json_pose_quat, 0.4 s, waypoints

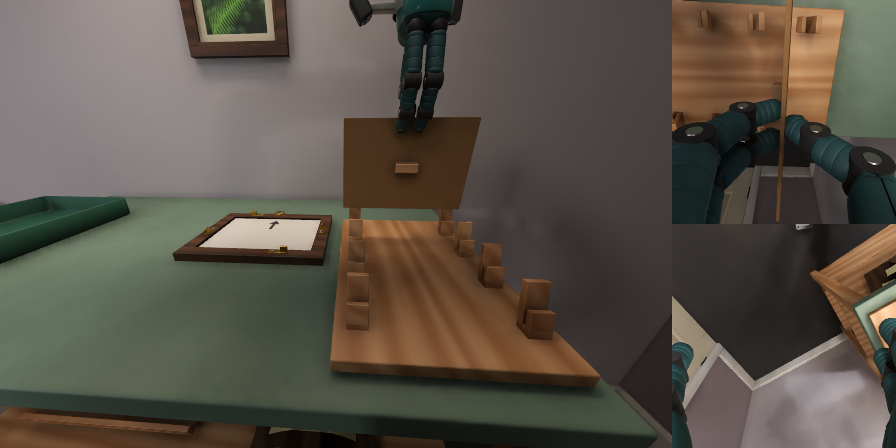R 264 -262 1077, 1 0 -100, 16 99 1, 126, tips 0 -75 146, 12 74 147, -12 74 147. L 527 88 994, 1 0 -100, 93 36 0, 0, tips 0 7 145, 12 -9 147, -12 -8 146. Base. Head 25 23. Camera 184 39 982, 84 39 -39, 42 -91 0
{"right": {"position": [0.264, -0.262, 1.077], "rotation": [0.003, 0.080, 0.997, 0.002], "gripper": 0.126, "thumb": [0.000, -0.075, 0.146], "index": [0.012, 0.074, 0.147], "middle": [-0.012, 0.074, 0.147]}, "left": {"position": [0.527, 0.088, 0.994], "rotation": [0.003, 0.566, 0.824, 0.001], "gripper": 0.000, "thumb": [0.000, 0.007, 0.145], "index": [0.012, -0.009, 0.147], "middle": [-0.012, -0.008, 0.146]}, "base": [0.000, 0.000, 0.000], "head": [0.434, 0.399]}

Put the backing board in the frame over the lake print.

{"left": {"position": [0.502, 0.163, 1.004], "rotation": [-0.013, 0.566, 0.825, -0.011], "thumb": [0.000, 0.001, 0.142], "index": [0.012, -0.003, 0.144], "middle": [-0.012, -0.003, 0.144]}}
